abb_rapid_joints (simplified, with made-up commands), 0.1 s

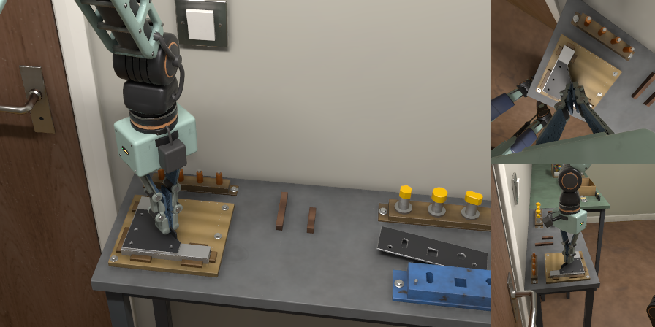R joints -12 44 10 107 -15 30 -53, 475 164 47, 1 0 -100, 100 -8 1, 2. Torso joints 348. Camera 38 -542 829, 49 59 -64, 76 -65 -2
MoveAbsJ [-12.1,43.7,10.3,107.4,-14.6,29.9,-52.8], v10, fine, tool0;
g_MoveTo 1.5;
Set_torso [348.0];

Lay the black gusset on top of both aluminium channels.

MoveAbsJ [-12.2,43.8,10.3,107.2,-14.6,30.3,-52.8], v10, fine, tool0;
g_MoveTo 13.3;
